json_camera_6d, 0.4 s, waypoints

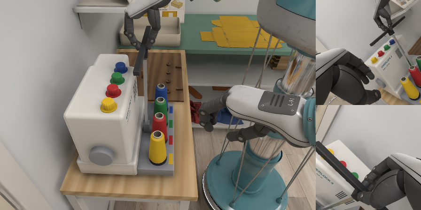R -38 -155 553, -2 73 68, -100 -3 0, 9, tips 15 34 124, 21 57 125, 4 57 126. L 110 40 368, -24 47 85, 82 56 -8, 24, tips 15 -27 124, 21 -66 126, 4 -67 125. Base. Camera 624, 0 -75 -66
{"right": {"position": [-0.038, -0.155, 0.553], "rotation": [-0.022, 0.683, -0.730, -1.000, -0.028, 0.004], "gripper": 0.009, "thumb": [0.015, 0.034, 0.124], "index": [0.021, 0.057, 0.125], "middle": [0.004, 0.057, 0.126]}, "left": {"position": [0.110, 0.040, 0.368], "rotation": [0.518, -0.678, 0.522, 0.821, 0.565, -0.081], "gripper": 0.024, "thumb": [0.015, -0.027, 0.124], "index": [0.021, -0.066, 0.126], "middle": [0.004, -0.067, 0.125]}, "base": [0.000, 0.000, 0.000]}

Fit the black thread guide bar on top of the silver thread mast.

{"right": {"position": [-0.037, -0.151, 0.557], "rotation": [-0.006, 0.693, -0.721, -1.000, -0.026, -0.016], "gripper": 0.000, "thumb": [0.017, 0.051, 0.118], "index": [0.020, 0.046, 0.120], "middle": [0.004, 0.050, 0.122]}, "left": {"position": [0.110, 0.040, 0.368], "rotation": [0.518, -0.678, 0.522, 0.821, 0.565, -0.081], "gripper": 0.024, "thumb": [0.015, -0.027, 0.124], "index": [0.021, -0.066, 0.125], "middle": [0.004, -0.067, 0.125]}, "base": [0.000, 0.000, 0.000]}
